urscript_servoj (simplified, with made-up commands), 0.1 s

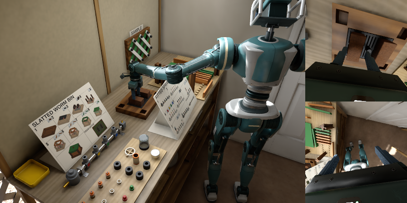R joints 143 25 -112 88 -43 97 -123, 404 -103 1332, 0 0 -100, 0 -100 0, 110. L joints 102 128 -109 78 -96 79 21, 56 721 956, 0 1 -100, 94 -34 0, 54. Torso joints 488. Base. Camera -1196 510 1835, 80 7 -59, 7 -100 -1
right: servoj([2.5006, 0.4332, -1.9486, 1.5338, -0.7545, 1.6895, -2.1550])
right: rq_move(0)
left: servoj([1.7795, 2.2390, -1.8951, 1.3553, -1.6696, 1.3828, 0.3680])
left: rq_move(129)
set_torso([0.488])
set_base([0.000, 0.000, 0.0000])

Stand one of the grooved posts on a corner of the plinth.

right: servoj([2.4996, 0.4333, -1.9491, 1.5337, -0.7551, 1.6887, -2.1556])
left: servoj([1.7693, 2.2191, -1.8384, 1.4226, -1.6797, 1.4411, 0.4217])
set_base([0.000, 0.000, -0.0001])
